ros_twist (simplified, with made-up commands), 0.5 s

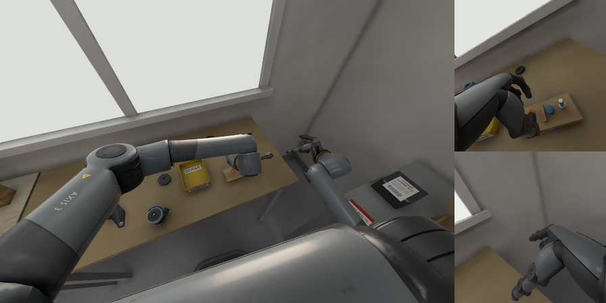R 488 -456 130, 69 37 -62, 48 -88 0, 71, tips 17 -13 122, 29 105 124, 6 44 75, -13 40 67. L 482 -176 77, 7 -16 -99, -96 -29 -2, 18, tips 17 -23 107, 26 -70 109, 6 -44 75, -13 -40 67. Base. Camera 123 -21 664, 60 -17 -78, -27 -96 0

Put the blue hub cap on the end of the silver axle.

right_twist: {linear: {x: 0.006, y: -0.043, z: 0.004}, angular: {x: 0.02, y: -0.02, z: -0.14}}
right_gripper: {position: 0.071}
right_thumb: {thumb_x: 0.000, thumb_y: 0.000, thumb_z: 0.000}
right_index: {index_x: 0.000, index_y: 0.000, index_z: 0.000}
right_middle: {middle_x: 0.000, middle_y: 0.000, middle_z: 0.000}
right_ring: {ring_x: 0.000, ring_y: 0.000, ring_z: 0.000}
left_twist: {linear: {x: 0.005, y: -0.034, z: -0.027}, angular: {x: 0.03, y: 0.05, z: -0.06}}
left_gripper: {position: 0.018}
left_thumb: {thumb_x: 0.000, thumb_y: 0.000, thumb_z: 0.000}
left_index: {index_x: 0.000, index_y: 0.000, index_z: 0.000}
left_middle: {middle_x: 0.000, middle_y: 0.000, middle_z: 0.000}
left_ring: {ring_x: 0.000, ring_y: 0.000, ring_z: 0.000}
cmd_vel: {linear: {x: 0.000, y: 0.000}, angular: {z: 0.000}}
